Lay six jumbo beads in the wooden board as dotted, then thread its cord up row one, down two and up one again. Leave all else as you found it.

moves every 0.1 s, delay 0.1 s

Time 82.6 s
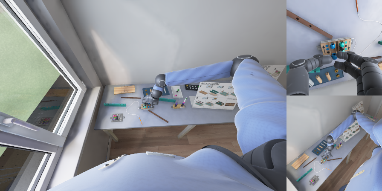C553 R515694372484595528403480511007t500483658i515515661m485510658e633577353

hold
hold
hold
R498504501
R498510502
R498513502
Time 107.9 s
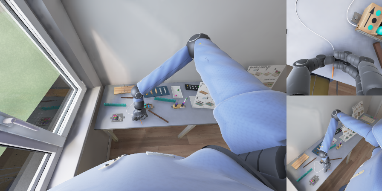C553 R494709340499600500593500536000t500490658i515507660m485508660e575560375

R500473499500506500500
R500476500500514500500
R502485500499523500500
R503493500499527500500e512502498
R502495500500527500500e511503499
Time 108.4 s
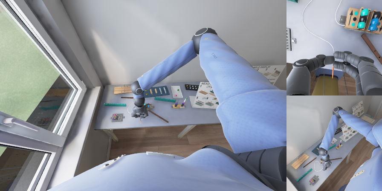C553 R495699340499600500599501511000t500490658i515507660m485508660e579554375

R502496500500527500500e512504499
R502497500499527501500e513505497
R503498500499527501500
R503498500500527500500
R503499500500527500500
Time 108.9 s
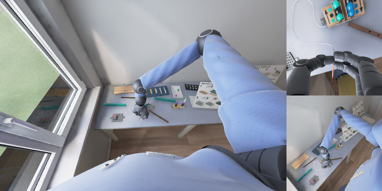C553 R496697341498600499592502462000t500490658i515507660m485508660e585555374

R503498500499527500500
R503498500499526501500
R503499500500527501500
R504500500500527500500e512507497
R503499500499527500500e510505497
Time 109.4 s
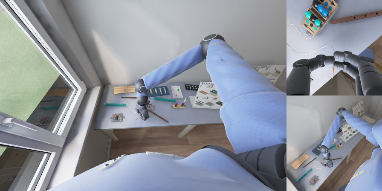C553 R498697341496600499562502422000t500490658i515507660m485508660e591560373

R503498501499527500500
R504499500499527500500
R504499500499527501500
R503500500499527501500
R503499500499527500500e511504497
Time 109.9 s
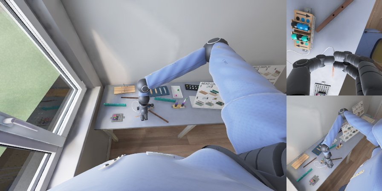C553 R501697342495600499517500401000t500490658i515507660m485508660e597564371

R503499500499527500500
R503499500499527500500
R504499500499527500500
R504499500498527501500
R503499500498527501500e513505495
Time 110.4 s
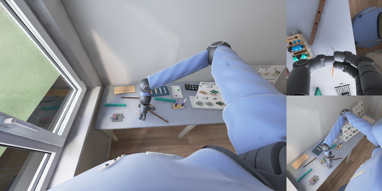C553 R503698342495600499467498406000t500490658i515507660m485508660e602567369

R503499500499527500500
R503499500499527500500
R503499500498527501500
R504499500498527501500
R504499500498527500500e511505495
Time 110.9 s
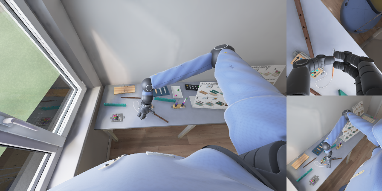C553 R505697343493600499426494433000t500490658i515507660m485508660e607570367

R504499500498527500500e509502496
R503500500498527500500
R503501500498526500500
R503503500499525500500
R503507500499523501500
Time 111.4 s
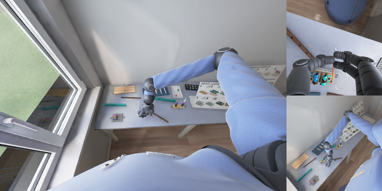C553 R507698343492600499403492477000t500490658i515507660m485508660e612573364

R501511499499515501500
R500512499
R500507499
R500502500
hold
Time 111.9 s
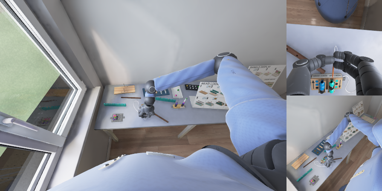C553 R508703343491600499401491495000t500490658i515507660m485508660e614578362

R499499499
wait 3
R500498502500501499500
R500498506e500495501
R499498509
R499498510
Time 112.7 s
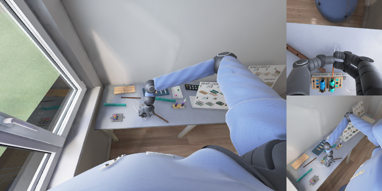C553 R508703345492600499400492496000t500490658i515507660m485508660e614577363

R499499511
R499499512
R499499512
R499499511
R499499511
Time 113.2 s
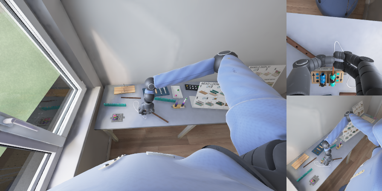C553 R508703351492600499400492496000t500490658i515507660m485508660e614576363

R498498511
R498498511
R499499510
R499499505
hold
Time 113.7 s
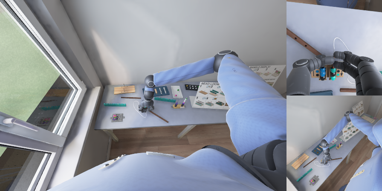C553 R507703357492600499400492496000t500490658i515507660m485508660e614576363

hold
hold
Rt500504497i500496497m500497498
Rt500499499i500502499m500502500
Rt500493500i500508500m500508500
Rt500491501i500510500m500510500
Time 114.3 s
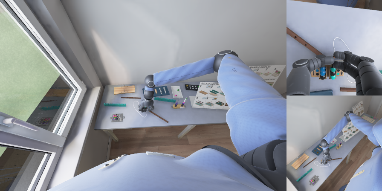C553 R507703358492600499400492496000t500489658i515508659m485508659e614576363

Ri500509501m500508501
hold
Rt500499500i500502500
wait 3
R501499493501500499500e498498501
R502499486502500497500
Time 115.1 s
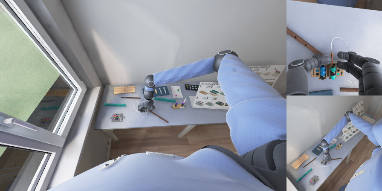C553 R507703358492600499400492496015t500481659i515518660m485517660e614576363

R503499480504500495500
R504501476505500494500
R503506480505500495500
R502511488504500496500
R500514494504500497500
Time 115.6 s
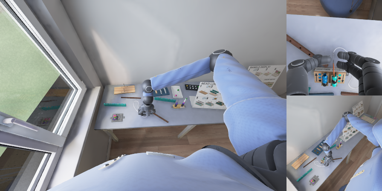C553 R509704349499600506400499495015t500481659i515518660m485517660e608576365

R500512497504500498500
R499506498
R499501499
hold
hold
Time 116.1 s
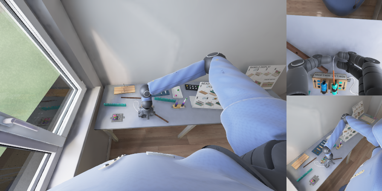C553 R510709347502599511400502496015t500481659i515518660m485517660e603580366

R498499499t500505500i500496500m500496500
R497498499t500506500i500495500m500495500
Rm500495500
Rt500504500i500495500m500495500
Rt500503500i500495500m500495500
Rt500503500i500495500m500495500
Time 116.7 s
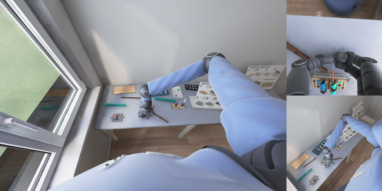C553 R509709347502599511400502495003t500487659i515513660m485512660e603580366

Rt500504500i500495500m500495500
Rt500504500i500495500m500495500
Rt500504500i500495500m500495500
Rt500505500i500496500
Rt500501499i500499499m500498499
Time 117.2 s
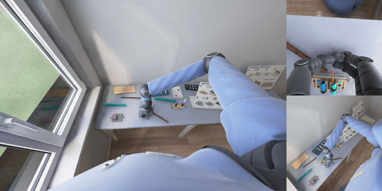C553 R509709347502599511400502495000t500491659i515506660m485506661e603580366

Rt500503497i500497498m500496497
Rt500505496i500495497m500495497
Rm500494497
hold
Rm500496498
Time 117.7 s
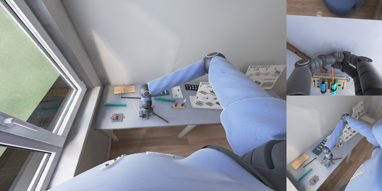C553 R509709347502599511400502495000t500493658i515504660m485503660e603580366

hold
R498498501499501499500
R496496504498501498500e493493504
R494494506498500498500e490493504
R494494507498500497500e491495504
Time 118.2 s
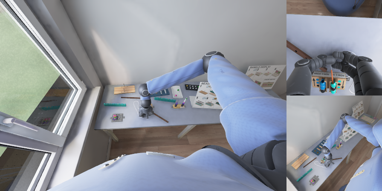C553 R508708349503600509400504496000t500493658i515504660m485503660e601579367

R496496508e494498502
R498498510499500498500e498496502
R498498511499500499500
R498498512
R498498510499500499500
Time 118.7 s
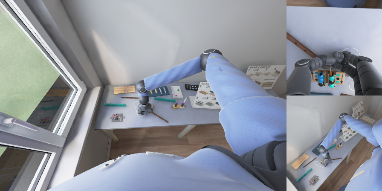C553 R507707354506600506400507496000t500493658i515504660m485503660e597577369

R499498508
R499498504
R499499501
hold
hold
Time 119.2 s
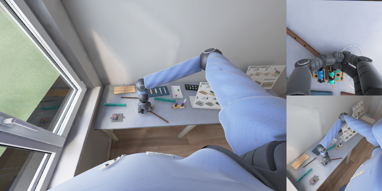C553 R507707357507600505400507496000t500493658i515504660m485503660e597576369

hold
Rt500501498i500500499m500501499
Rt500494500i500508500m500509500
Rt500489500i500513500m500514500
Rt500488502m500514501
Rt500492501
Rt500497500m500504500
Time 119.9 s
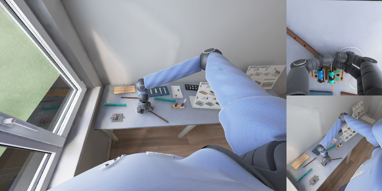C553 R507707357507600505400507496008t500484658i515514660m485514660e597576369

Rm500501500
hold
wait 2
R499493498e499491502
R499487497e497482504
R499478498e496473505
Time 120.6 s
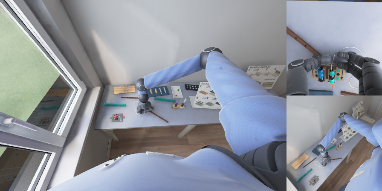C553 R507705357507600505400507496015t500481658i515517660m485518660e596575369

R500475502500500501500e502472503
R500478516499500505500
R501486530497500509500
R503493540496500512500e552509481
R503498541496500513500
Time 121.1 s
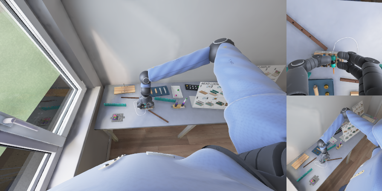C553 R507696365498600503400499496015t500481658i515517660m485518660e603563369

R502502538498500511500
R500503532499500509500
R499505522
R499506513500500502500
R499504506
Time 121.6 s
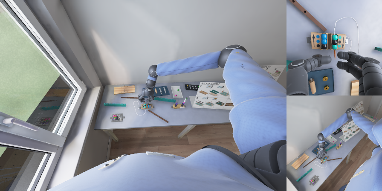C553 R507698382484599499401484496015t500481658i515517660m485518660e618568362

hold
R500499499
hold
hold
hold
R498501499499497500500
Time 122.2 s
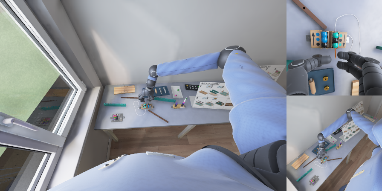C553 R507699383483599499402483496015t500481658i515517660m485518660e618569362

R496504499497495500500
R495507498496494500500
R495508498496494500500
R496508498498495500500e492503503
R497506498499498500500e494503502
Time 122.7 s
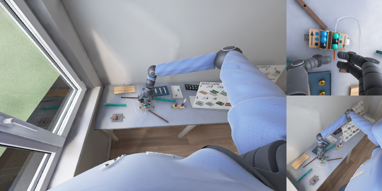C553 R505702382483598493402483489015t500481658i515517660m485518660e615571363

R498503499e497502501
Re499502500
hold
hold
Rt500505500i500496500m500496500
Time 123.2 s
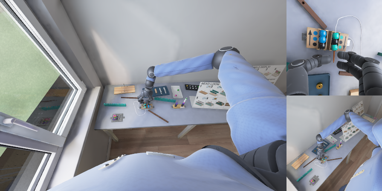C553 R505704382483598491402482487015t500481658i515517660m485518660e613571364

Ri500495500m500495500
Rt500505500i500495500m500495500
Rt500504500i500495500m500495500
Rt500503500i500500499m500495500
Rt500503500i500501500m500495500
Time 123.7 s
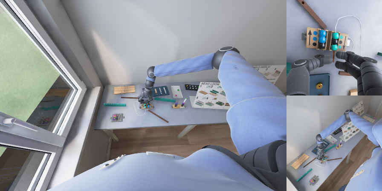C553 R505704382483598491402482487004t500486658i515513660m485513660e613571364

Rt500504500m500495500
Rt500499500i500499500m500499500
Rt500501499i500497499m500499499
Rt500502498i500495498m500498498
Rt500504498
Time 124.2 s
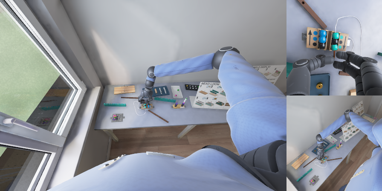C553 R505704382483598491402482487000t500489658i515513660m485508660e613571364

Rm500498499
Rt500500499i500499499m500501499
Rt500495500i500504500m500506500
Rt500491501i500507501m500510501
Ri500507502
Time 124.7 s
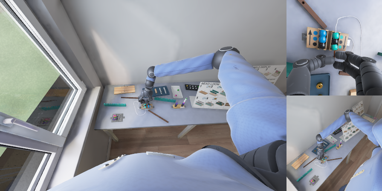C553 R505704382483598491402482487000t500489657i515511658m485509659e613571364

Ri500505502
Ri500502501
Rt500499500
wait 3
R500499499499500500500
R499499499497499499500
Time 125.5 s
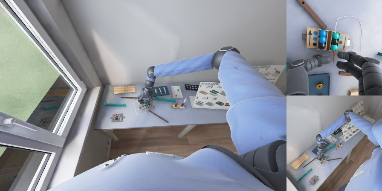C553 R505704382483598491402482487014t500481658i515517660m485517660e613571364

R499500500497499499500
R498500500497500499500
R499499499498500500500
hold
hold
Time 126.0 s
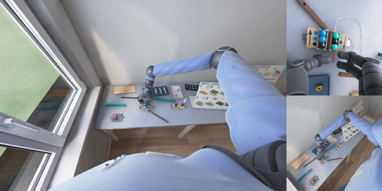C553 R505705382484598487402483487014t500481658i515517660m485517660e611572365

hold
Rt500504500i500496500m500496500
Rt500505500i500495500m500495500
Rt500505500i500495500m500495500
Rt500504500i500495500m500495500
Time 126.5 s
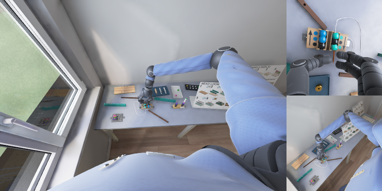C553 R505704382484598486402482487007t500485658i515514660m485514660e611572365

Rt500503500i500500499m500495500
Rt500503500i500500499m500495500
Rt500504500
Rt500499500i500499500m500500499
Rt500500499i500497499m500499499
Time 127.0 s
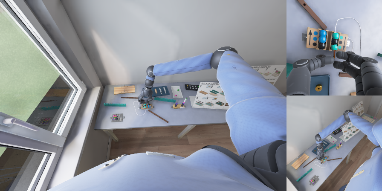C553 R505704382484598486402482487000t500490659i515514660m485508660e611572365

Rt500501498
Ri500496498m500498499
R500499500i500497499
R500499501
R500498501t500502499
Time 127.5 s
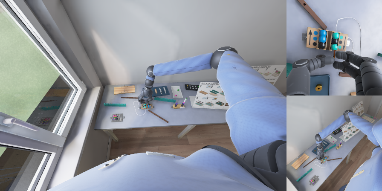C553 R505704382484598486402482487000t500489658i515512660m485507659e611572365

Ri500498499
R499498500i500499500m500499500
hold
hold
R499499499
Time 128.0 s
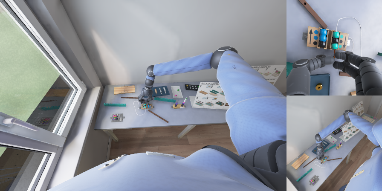C553 R505704383484598486402482487000t500490658i515510659m485507659e611572365

hold
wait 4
Rt500501500
Rt500501500m500499500
Rt500498500i500502500m500502500
Rt500497500i500503500m500503500
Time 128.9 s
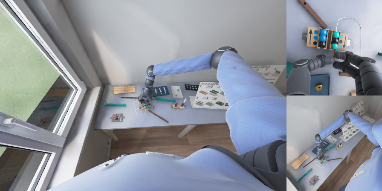C553 R505704383484598486402482487000t500490658i515510659m485507659e611572365

Rt500495500i500504500m500505500
Rm500506500
Ri500502501
Rm500503501
Rt500499501
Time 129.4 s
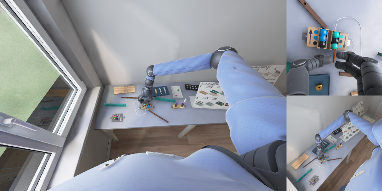C553 R505704383484598486402482487007t500485658i515514660m485513659e611572365

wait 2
Rt500505500i500495500m500495500
hold
Rt500505500i500495500m500495500
Rt500504500i500496500m500496500
Rt500501499i500499499m500499499
Rt500503498i500497498m500497498
